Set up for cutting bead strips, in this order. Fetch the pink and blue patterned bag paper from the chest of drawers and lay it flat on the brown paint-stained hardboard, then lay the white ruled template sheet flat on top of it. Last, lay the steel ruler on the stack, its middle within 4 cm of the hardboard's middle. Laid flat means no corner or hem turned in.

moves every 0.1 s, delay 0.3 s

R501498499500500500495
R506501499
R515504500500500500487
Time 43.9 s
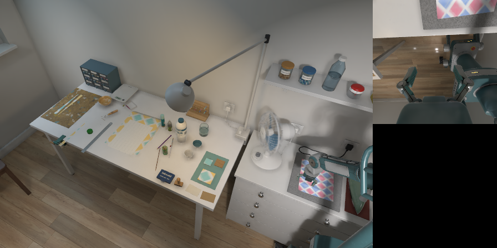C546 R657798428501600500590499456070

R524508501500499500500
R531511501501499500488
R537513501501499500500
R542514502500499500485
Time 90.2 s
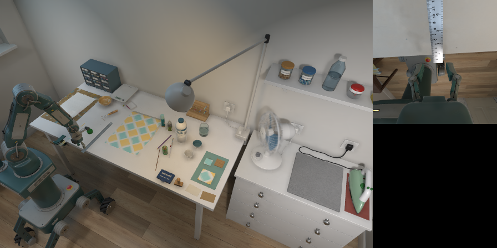C546 R313839525499600500589501453044

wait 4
R501499499
hold
hold
hold
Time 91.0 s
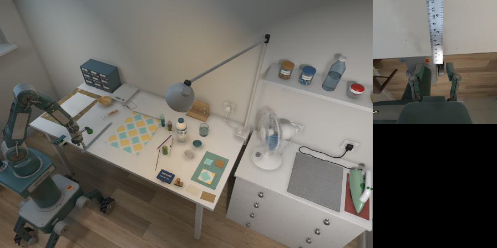C546 R313839525499600500589500454044

R500503497
R500508496
R500511494500499500500
R500512493
R500511495500499499500
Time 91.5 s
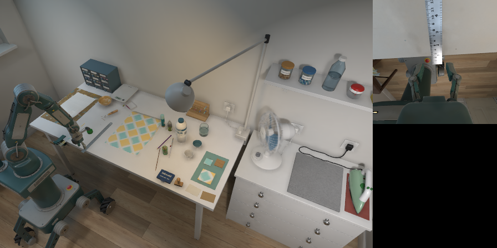C546 R313840525499600500589500453044

R500510497
R500507498
R500505499
hold
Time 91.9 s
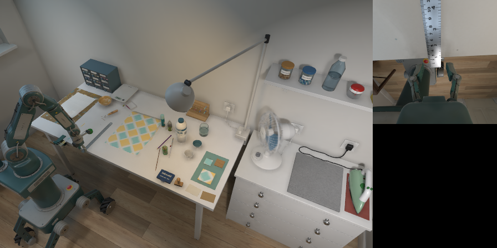C546 R313846523500600499589500455044

R500499499
R500498499500500500487
hold
hold
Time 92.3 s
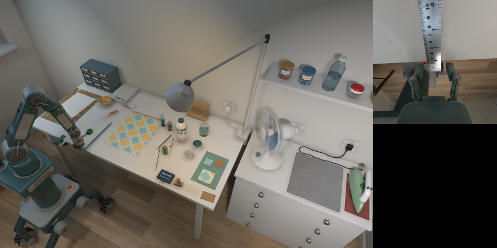C546 R313849523500600499589500455044

hold
R499499499500500500487
hold
hold
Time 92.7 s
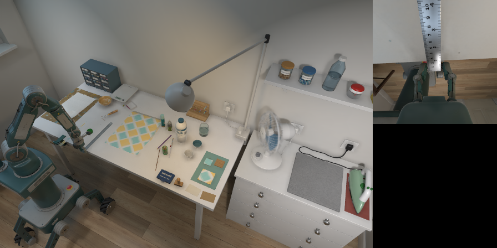C546 R313849523500600499589500455031

hold
R500499499501500500490
hold
hold
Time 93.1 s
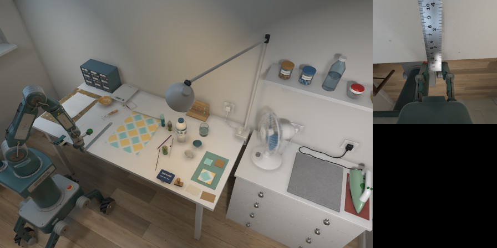C546 R313849523500600499589500455025

R500499500500500500500
hold
hold
hold
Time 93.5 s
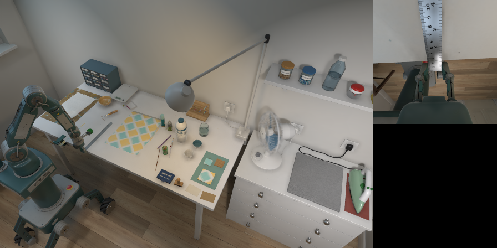C546 R313849522500600500589500455025

R499487499
R499474499
R499462500
R497456503
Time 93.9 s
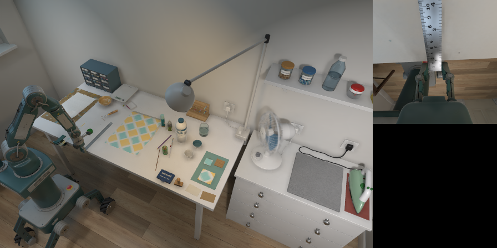C546 R313849523500600500589500455025

R487458514
R477466525
R470480533
R465491538500499501500
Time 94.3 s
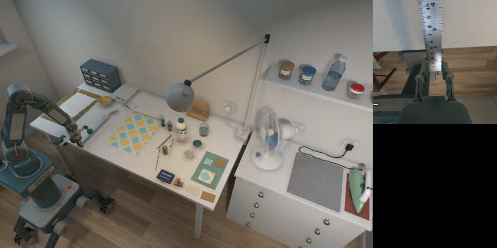C546 R312832524500600500589500455025

R463498540
R464500540
R464500540
R464499541
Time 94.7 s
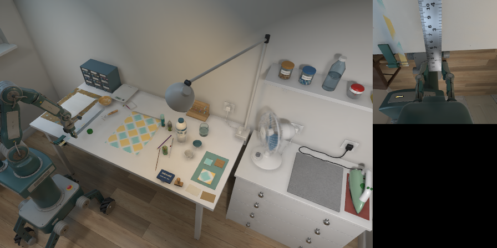C546 R299825539500600499589499455025

R464499541500500501500
R464500540
R463500541
R463500541
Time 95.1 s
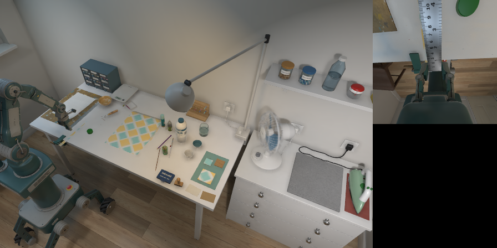C546 R284825557500600498589499455025

R464500540
R464500540
R465499539501499501500
R464499540500499501500
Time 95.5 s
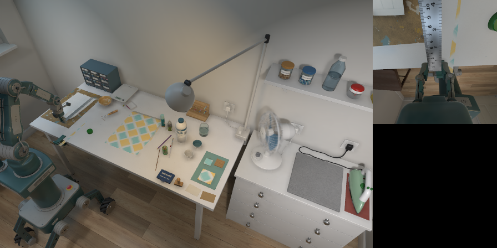C546 R268825575500600498589499455025

R465499539
R465501539
R467507537
R470516533
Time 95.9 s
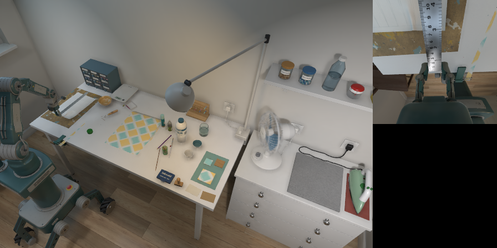C546 R253825593499600497590499456025

R481525521
R492530509
R499526501
R501518499
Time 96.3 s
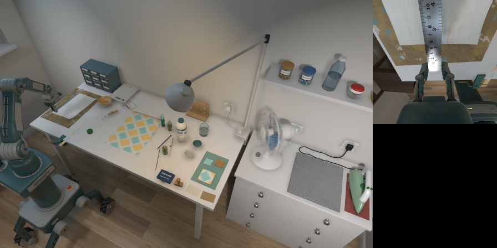C546 R239830609499600497590499456025

R501512499
R501509499
R501508499
R501507499
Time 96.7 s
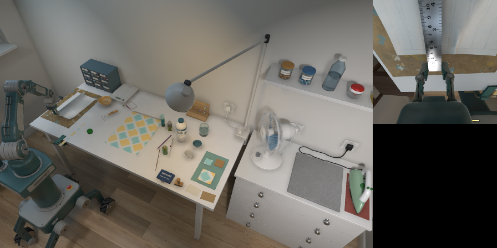C546 R239841610499600497590500456025

R500504499
hold
hold
hold
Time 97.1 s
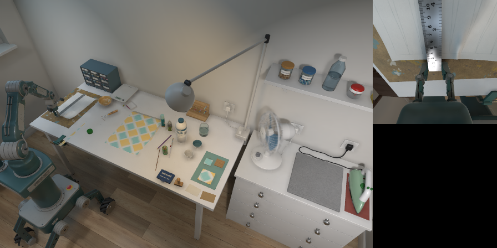C546 R239845610499600497590500456025

hold
hold
R501498499
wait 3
R500498499500500500510
R500498499500500500506
hold
R501498498
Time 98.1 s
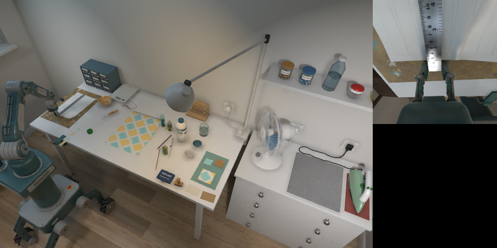C546 R239845610499600497590500456025

hold
hold
R500498499500500500508
hold
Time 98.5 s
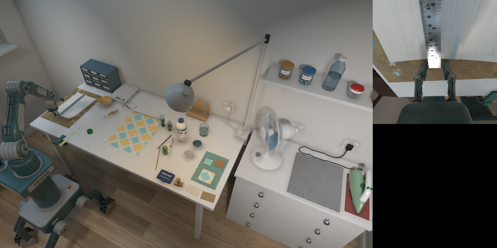C546 R239845610499600497590500456031

hold
hold
R500492499
R500482499
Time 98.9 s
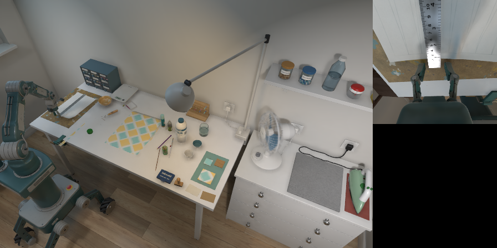C546 R239845610499600497590500456038

R500470498501500500504
R499461494
R496455489500500500516
R494452485501500500500
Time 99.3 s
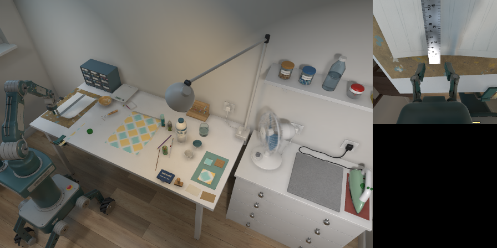C546 R239840610499600497590500456039

R493452483501500500515
R492456482501500499500
R493461484501500499508
R495469487
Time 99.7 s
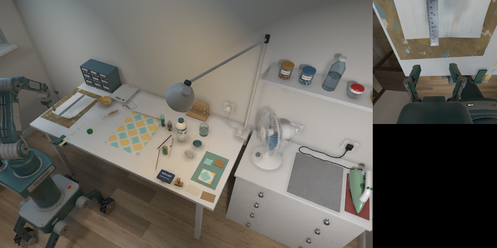C546 R236821605499600499590500456058

R497479491
R498490495
hold
hold
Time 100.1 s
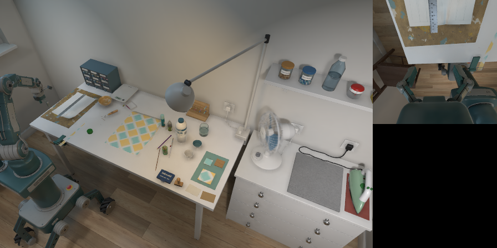C546 R234806599500600500590500456070

hold
hold
hold
hold
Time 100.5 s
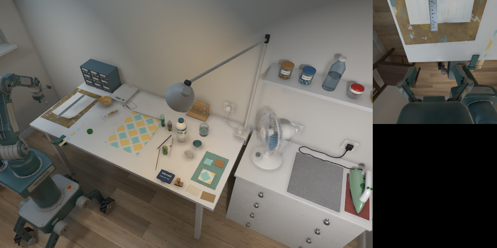C546 R233805599500600500590500456070

hold
hold
hold
hold
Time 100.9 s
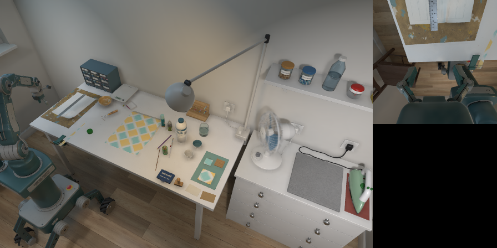C546 R233805599500600500590500456070

done
